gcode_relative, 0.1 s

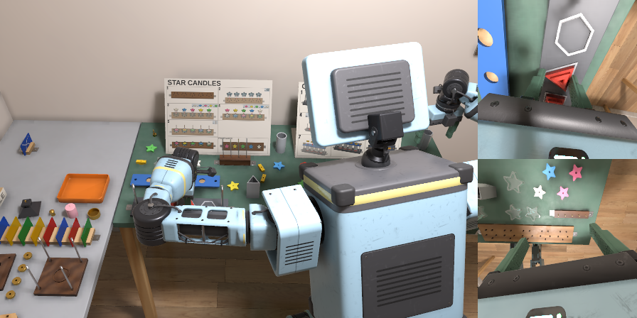R 351 -378 253, -1 0 -100, 0 -100 0, 110. L 452 449 31, 1 1 -100, -97 25 0, 42. Base. Camera -543 535 1164, 70 -19 -68, -24 -97 1

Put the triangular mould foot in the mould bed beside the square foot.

T2 G91 G1 X0.0 Y-0.1 Z-2.0 A0.0 B0.0 C0.0 S32.2
